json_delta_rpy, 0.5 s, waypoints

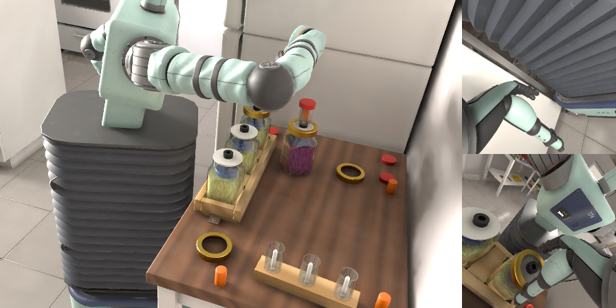R 354 -135 976, 0 0 -100, -92 39 0, 81, tips 13 -10 103, 18 89 104, 3 90 106. L 53 285 513, 0 0 -100, -65 76 0, 81, tips 13 10 103, 18 -89 104, 3 -89 105. Base. Camera 183 -1212 1521, 9 83 -55, 100 -5 8

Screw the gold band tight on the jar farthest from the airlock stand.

{"right": {"position": {"x": 0.4, "y": 1.1, "z": 0.2}, "rotation": {"roll": -0.1, "pitch": -0.3, "yaw": 56.8}, "thumb": {"thumb_x": 0.2, "thumb_y": 0.6, "thumb_z": 0.1}, "index": {"index_x": 0.0, "index_y": 0.2, "index_z": 0.0}, "middle": {"middle_x": 0.0, "middle_y": 0.2, "middle_z": 0.0}}, "left": {"position": {"x": -0.3, "y": 0.1, "z": 0.0}}, "base": {"forward": 0.0, "left": 0.3, "turn_left": 0.0}}
